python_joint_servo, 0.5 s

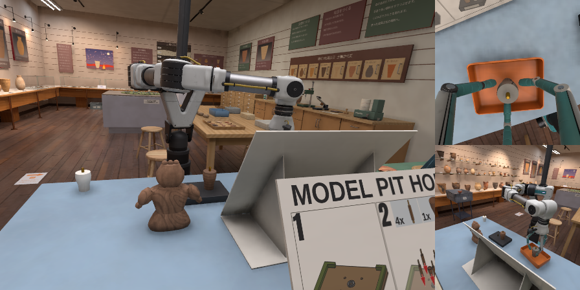R joints 99 -1 -94 58 -86 88 30, 596 154 48, -1 -1 -100, -87 -49 1, 52, tips 0 -33 199, 29 16 199, -27 15 199. Torso joints 256. Base. Camera 1210 -425 349, -85 47 -26, 47 88 6
arm.servo_j([1.733, -0.015, -1.649, 1.020, -1.500, 1.538, 0.516])
arm.gripper.move(0.052)
arm.move_thumb(0.000, -0.033, 0.199)
arm.move_index(0.029, 0.016, 0.199)
arm.move_middle(-0.027, 0.015, 0.199)
torso.move(0.256)
base.move(0.000, 0.000, 0.000)

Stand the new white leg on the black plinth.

arm.servo_j([1.750, -0.013, -1.640, 1.024, -1.490, 1.554, 0.517])
arm.gripper.move(0.065)
arm.move_thumb(0.000, -0.039, 0.200)
arm.move_index(0.034, 0.019, 0.200)
arm.move_middle(-0.034, 0.020, 0.200)
